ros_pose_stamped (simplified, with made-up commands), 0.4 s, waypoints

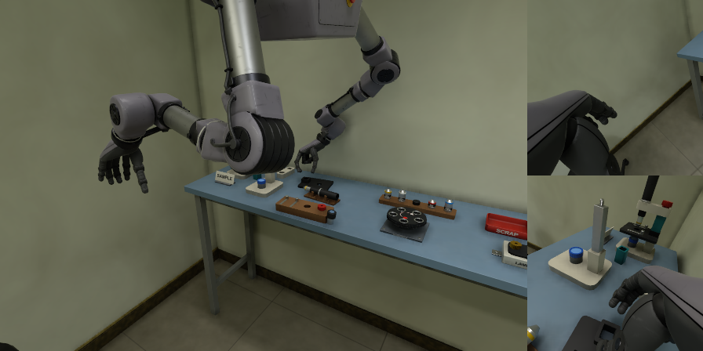R 213 -430 64, -10 37 -92, 99 9 -7, 45, tips 15 17 125, 23 77 126, 5 77 126, -11 40 66, -27 38 59. L 331 301 256, 0 -1 -100, -99 14 -1, 96, tips 15 12 123, 26 -105 124, 5 -106 125, -16 -106 122, -40 -102 103. Base. Camera -377 717 561, 54 -76 -37, -82 -57 -4
right_pose: {position: {x: 0.2129, y: -0.4303, z: 0.0639}, orientation: {x: -0.667, y: -0.719, z: -0.103, w: 0.166}}
right_gripper: {position: 0.0453}
right_thumb: {thumb_x: 0.0151, thumb_y: 0.0167, thumb_z: 0.1245}
right_index: {index_x: 0.0232, index_y: 0.0772, index_z: 0.1257}
right_middle: {middle_x: 0.0050, middle_y: 0.0769, middle_z: 0.1256}
right_ring: {ring_x: -0.0113, ring_y: 0.0403, ring_z: 0.0663}
right_little: {little_x: -0.0271, little_y: 0.0377, little_z: 0.0594}
left_pose: {position: {x: 0.3305, y: 0.3007, z: 0.2557}, orientation: {x: 0.657, y: -0.754, z: 0.006, w: 0.002}}
left_gripper: {position: 0.0960}
left_thumb: {thumb_x: 0.0150, thumb_y: 0.0120, thumb_z: 0.1231}
left_index: {index_x: 0.0259, index_y: -0.1054, index_z: 0.1244}
left_middle: {middle_x: 0.0050, middle_y: -0.1062, middle_z: 0.1253}
left_ring: {ring_x: -0.0161, ring_y: -0.1063, ring_z: 0.1217}
left_little: {little_x: -0.0397, little_y: -0.1020, little_z: 0.1032}
base: {forward: 0.0000, left: 0.0000, turn_left: 0.000}

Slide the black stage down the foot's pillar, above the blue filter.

right_pose: {position: {x: 0.2124, y: -0.4295, z: 0.0288}, orientation: {x: -0.667, y: -0.719, z: -0.103, w: 0.166}}
right_gripper: {position: 0.0424}
right_thumb: {thumb_x: 0.0151, thumb_y: 0.0197, thumb_z: 0.1245}
right_index: {index_x: 0.0232, index_y: 0.0742, index_z: 0.1257}
right_middle: {middle_x: 0.0050, middle_y: 0.0749, middle_z: 0.1256}
right_ring: {ring_x: -0.0113, ring_y: 0.0403, ring_z: 0.0664}
right_little: {little_x: -0.0271, little_y: 0.0377, little_z: 0.0595}
left_pose: {position: {x: 0.3305, y: 0.3006, z: 0.2557}, orientation: {x: 0.657, y: -0.754, z: 0.006, w: 0.002}}
base: {forward: 0.0000, left: 0.0001, turn_left: 0.000}
